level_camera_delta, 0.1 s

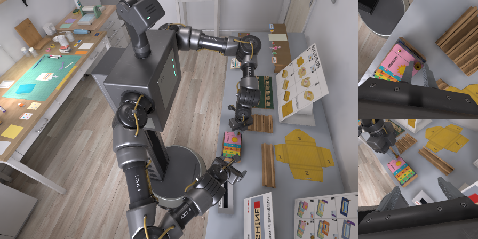R 140 850 381, 48 71 52, 73 1 -68, 98. L 216 945 614, 1 100 0, 96 -1 28, 25. Base. Camera 1018, -9 79 61, 99 12 0

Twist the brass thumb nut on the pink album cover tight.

R500500500 L500500500499441501500 B500500500
